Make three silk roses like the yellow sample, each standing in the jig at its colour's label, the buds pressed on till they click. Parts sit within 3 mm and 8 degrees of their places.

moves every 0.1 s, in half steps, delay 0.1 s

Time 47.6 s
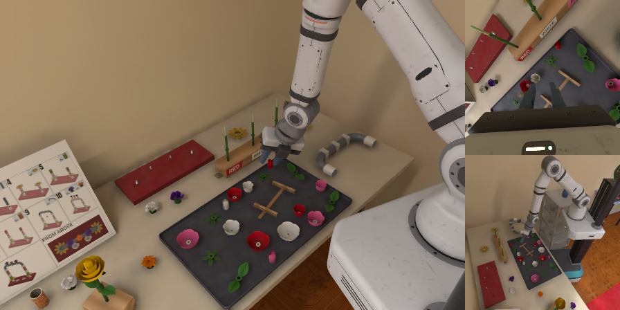C539 R517671451469592525595531504028e549527418

R464522389477520490500
R465522387479520490500
R465522387481520490500
R465522387483518489500
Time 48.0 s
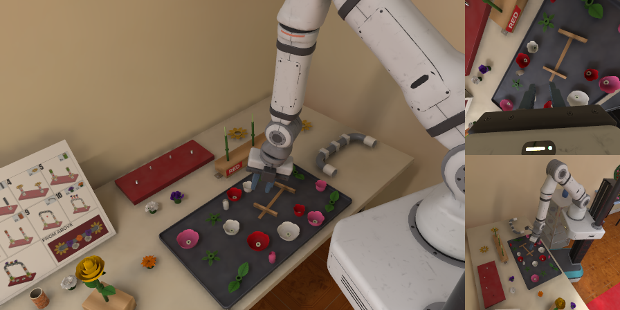C539 R509676425480597513596522483028e533528405

R466522389485518489500
R466520389487518489500
R467522387489518489500
R465524387491518489500
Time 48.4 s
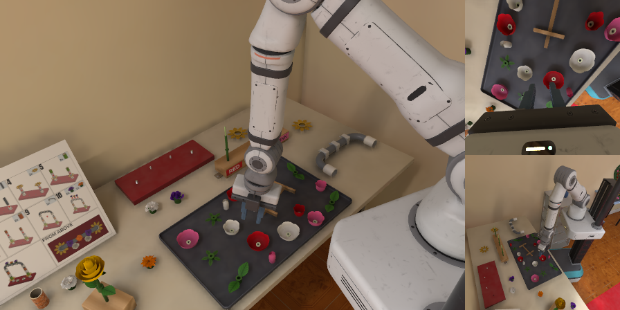C539 R503680405488599506594513470028e524530394

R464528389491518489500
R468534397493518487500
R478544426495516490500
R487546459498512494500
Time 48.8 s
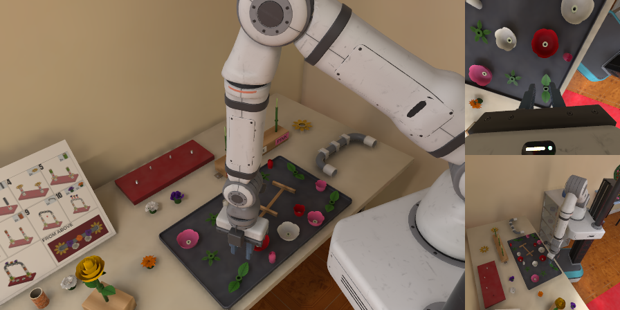C539 R496685383497600501590503457028e514535378

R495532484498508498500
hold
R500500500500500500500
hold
